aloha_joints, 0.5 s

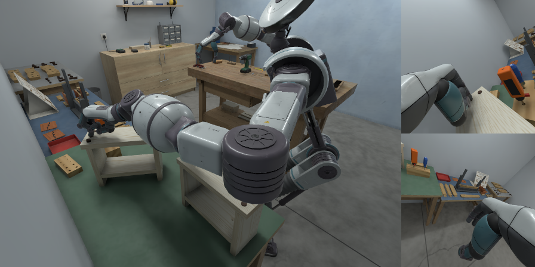R joints 135 84 -84 130 87 -75 33, 561 -339 338, 0 0 -100, 96 27 0, 70, tips 21 13 153, 30 103 155, 6 103 155. L joints 112 86 -88 117 26 -47 73, 748 509 230, 48 11 -87, -85 -20 -49, 0, tips 29 -55 100, 25 -64 155, 8 -54 93. Torso joints 421. Base. Camera 139 998 646, 28 -80 -53, -94 -33 0
[1.947, 1.494, -1.529, 2.047, 0.457, -0.826, 1.269, 0.00, 0.029, -0.055, 0.100, 0.025, -0.064, 0.155, 0.008, -0.054, 0.093, 2.355, 1.468, -1.461, 2.277, 1.513, -1.303, 0.576, 0.59, 0.021, 0.013, 0.153, 0.030, 0.103, 0.155, 0.006, 0.103, 0.155, 0.421, 0.000, 0.000, 0.000]

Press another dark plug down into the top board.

[1.959, 1.493, -1.504, 2.043, 0.520, -0.848, 1.212, 0.00, 0.029, -0.055, 0.099, 0.026, -0.057, 0.153, 0.008, -0.054, 0.092, 2.357, 1.468, -1.459, 2.277, 1.515, -1.305, 0.577, 0.59, 0.021, 0.013, 0.153, 0.030, 0.103, 0.155, 0.006, 0.103, 0.155, 0.420, 0.000, 0.000, -0.001]
